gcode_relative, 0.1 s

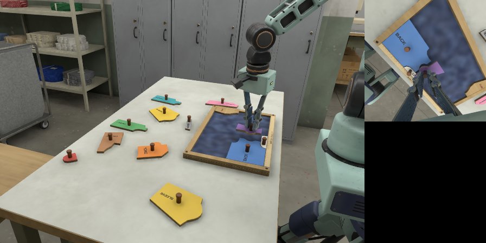R 296 -140 929, -4 -11 -99, 94 -34 0, 13. Base. Camera 249 699 1335, 29 -84 -45, -94 -34 2

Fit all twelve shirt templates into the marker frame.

G91 G1 X0.1 Y-1.2 Z-4.7 A0.0 B0.0 C0.0 S0.0
